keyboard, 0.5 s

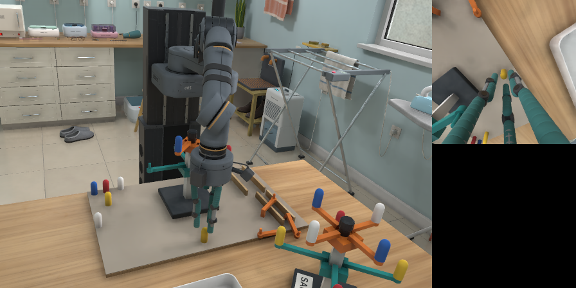R 25 576 747, 0 100 0, 54 0 -84, 29. Base. Camera 1467, 4 43 90, 100 -9 0

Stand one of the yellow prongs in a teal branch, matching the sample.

> a1 f28 w1
